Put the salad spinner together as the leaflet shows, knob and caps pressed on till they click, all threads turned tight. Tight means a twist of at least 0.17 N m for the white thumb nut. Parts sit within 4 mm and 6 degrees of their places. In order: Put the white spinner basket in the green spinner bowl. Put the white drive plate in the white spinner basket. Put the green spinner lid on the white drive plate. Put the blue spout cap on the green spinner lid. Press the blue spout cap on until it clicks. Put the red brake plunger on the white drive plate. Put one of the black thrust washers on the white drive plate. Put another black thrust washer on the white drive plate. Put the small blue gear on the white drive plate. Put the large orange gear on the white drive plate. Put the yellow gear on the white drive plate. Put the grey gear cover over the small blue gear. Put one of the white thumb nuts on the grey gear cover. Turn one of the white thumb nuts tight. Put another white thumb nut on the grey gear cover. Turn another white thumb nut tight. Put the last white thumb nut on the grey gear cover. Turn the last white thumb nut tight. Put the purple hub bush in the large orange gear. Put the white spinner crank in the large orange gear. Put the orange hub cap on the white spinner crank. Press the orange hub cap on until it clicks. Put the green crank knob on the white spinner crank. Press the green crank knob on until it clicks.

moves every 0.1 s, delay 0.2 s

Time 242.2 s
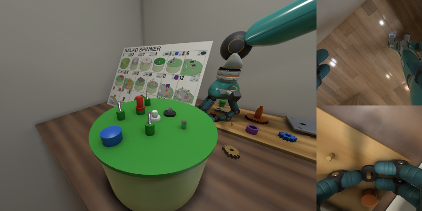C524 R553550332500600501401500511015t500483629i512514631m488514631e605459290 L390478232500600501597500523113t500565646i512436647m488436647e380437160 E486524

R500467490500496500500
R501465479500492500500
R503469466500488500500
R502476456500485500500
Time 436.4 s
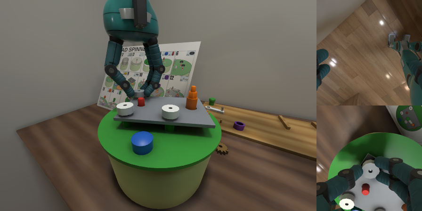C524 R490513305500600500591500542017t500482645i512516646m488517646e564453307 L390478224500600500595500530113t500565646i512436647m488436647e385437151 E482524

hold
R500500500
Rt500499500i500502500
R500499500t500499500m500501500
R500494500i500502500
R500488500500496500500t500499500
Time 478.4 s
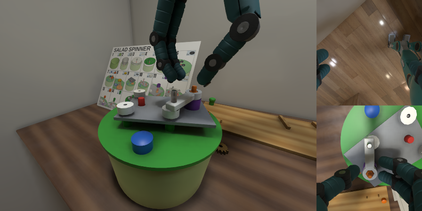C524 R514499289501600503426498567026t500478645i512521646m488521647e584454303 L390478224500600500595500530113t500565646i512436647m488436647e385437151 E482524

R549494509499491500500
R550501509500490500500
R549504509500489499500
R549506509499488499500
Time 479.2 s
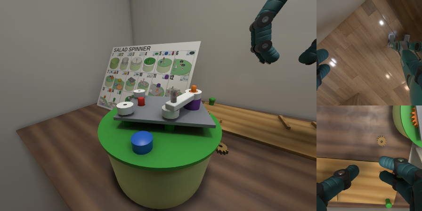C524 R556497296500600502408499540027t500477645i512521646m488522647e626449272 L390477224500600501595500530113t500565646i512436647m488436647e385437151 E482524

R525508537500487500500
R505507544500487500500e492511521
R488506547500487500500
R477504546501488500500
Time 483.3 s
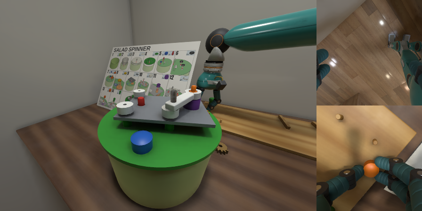C524 R547546345500600500400500494013t500485645i512515646m488515646e603480296 L390477224500600500595500530113t500565646i512436647m488436647e385437151 E482524

R499500500
R499489500
R500476500
R500467500
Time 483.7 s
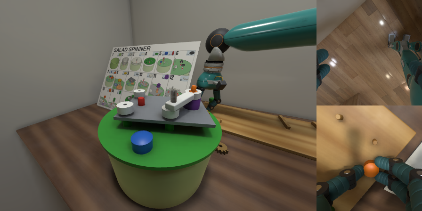C524 R547545344500600500400500494013t500485645i512515647m488515646e603479296 L390477224500600500595500530113t500565646i512436647m488436647e385437151 E482524

R500465499
R501465500
R500465500
R500464500
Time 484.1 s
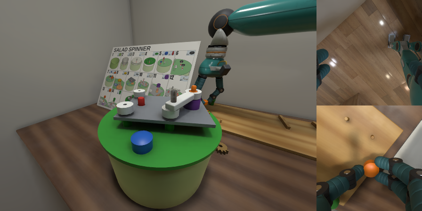C524 R547531344500600501400500494013t500485645i512515647m488515646e604473296 L390477224500600501595500530113t500565646i512436647m488436647e385437151 E482524

R500465500e498482501
R500465500
R501465498
R505467486499499500500
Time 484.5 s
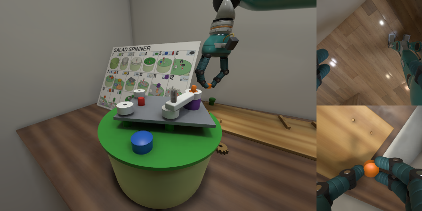C524 R547513344500600501400500494013t500485645i512515647m488515646e603466296 L390478224500600501595500530113t500565646i512436647m488436647e385437151 E482524

R508469472500498500500
R510479459500497500500
R508488451499496500500
R496493449499496500500
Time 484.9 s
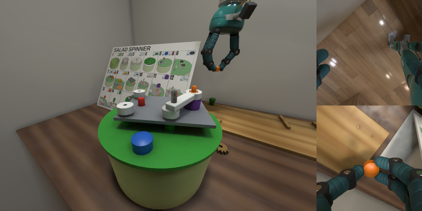C524 R550501333500600501400500492013t500485645i512515647m488515646e609460291 L390478224500600500595500530113t500565646i512436647m488436647e385437151 E482524

R481494452499496500500i500491496e503492496
R469495457499496499500
R461494462499495500500
R457495466498495500500
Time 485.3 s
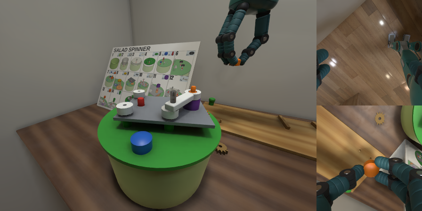C524 R543498312500600501401500486013t500485645i512515646m488515646e611457289 L390478224500600501595500530113t500565646i512436647m488436647e385438151 E482524

R456496469499496500500e462498523
R456502470499497500500e461491520
R459507472499497500500e462493517
R472515482e473503512
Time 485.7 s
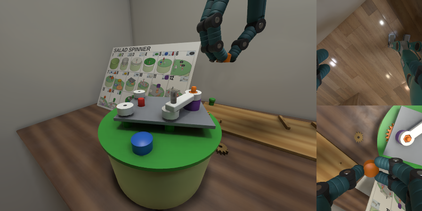C524 R524497298500600500402500479013t500485645i512515646m488515646e596455299 L390478224500600500595500530113t500565646i512436647m488436647e385437151 E482524

R486518491500499501500
R496513497500499501500
hold
R500501500
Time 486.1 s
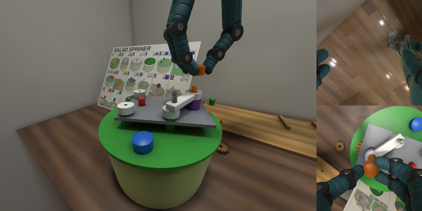C524 R515502293500600500403500477013t500485645i512515646m488515646e588457303 L390478224500600500595500530113t500565646i512436647m488436647e385437151 E482524

hold
hold
R500502499499500501500
R500504499
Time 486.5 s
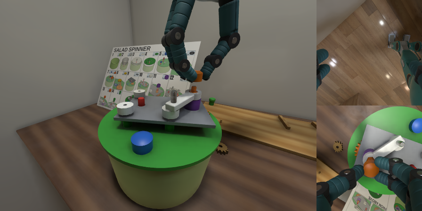C524 R515503293500600500403500477013t500485645i512515646m488515646e588457303 L390478224500600501595500530113t500565646i512436647m488436647e385437151 E482524

R500504499499500501500
R500503500
R500502500
R500502500
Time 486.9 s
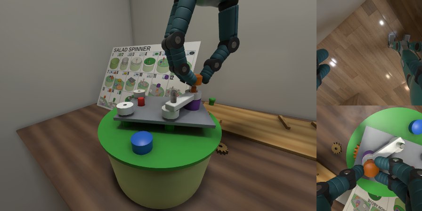C524 R515504293498600499403498477013t500485645i512515646m488515646e589458302 L390478224500600500595500530113t500565646i512436647m488436647e385437151 E482524

hold
R500501499
R500501500
hold
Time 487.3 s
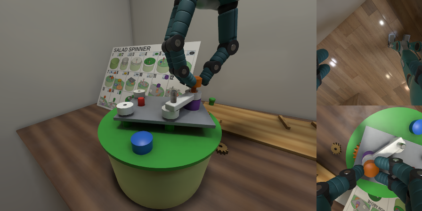C524 R515505293499600499403498477013t500485645i512515646m488515646e589459302 L390478224500600500595500530113t500565646i512436647m488436647e385437151 E482524

R500501501
R500502500
R500504500
R500505500
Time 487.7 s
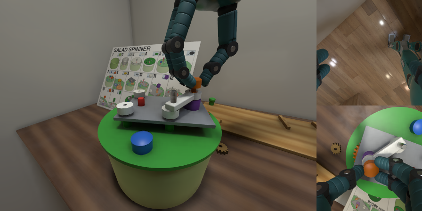C524 R515506293499600499403498477013t500485645i512515646m488515646e589459302 L390478224500600500595500530113t500565646i512436647m488436647e385437151 E482524

hold
hold
hold
Rt500504498i500496498m500497499
Rt500501500i500499500m500499500
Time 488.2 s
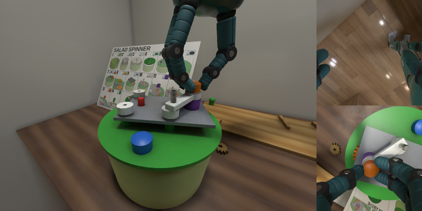C524 R515507293499600499403498477013t500485645i512515646m488515646e589460303 L390478224500600500595500530113t500565646i512436647m488436647e385437151 E482524

Rt500499500i500501500m500502500
Rt500498500i500503500m500503500
Rt500496500i500504500m500504500
Rt500494500i500505500m500505500
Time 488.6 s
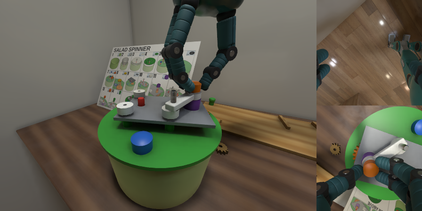C524 R515507293499600499403498477017t500483645i512517646m488517646e589460303 L390478224500600500595500530113t500565646i512436647m488436647e385437151 E482524

Rm500505500
hold
hold
Rt500499500i500501500
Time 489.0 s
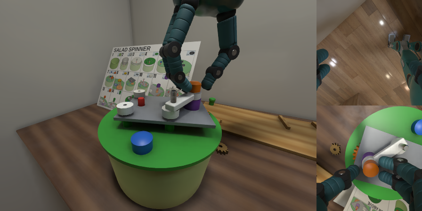C524 R515507293499600499403498477027t500477645i512522646m488522646e589460303 L390478224500600500595500530113t500565646i512436647m488436647e385437151 E482524

R499495499
R496487499
R491486498501500499500
R484494496
R484501496501500499500
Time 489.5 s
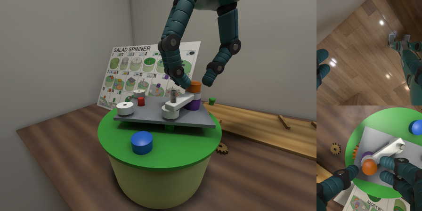C524 R514503293499600499403498477029t500477645i512522646m488522646e586457303 L390478224500600500595500530113t500565646i512436647m488436647e385437151 E482524

R492505499
R499507500
R501509500
R500510500
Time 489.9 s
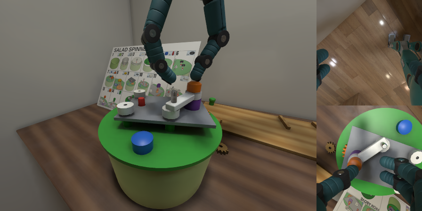C524 R509503292500600500403500477029t500477645i512522646m488522646e581458305 L390478224500600501595500530113t500565646i512436647m488436647e385437151 E482524

hold
R499504500t500498502
R500495500
R500492500t500499502
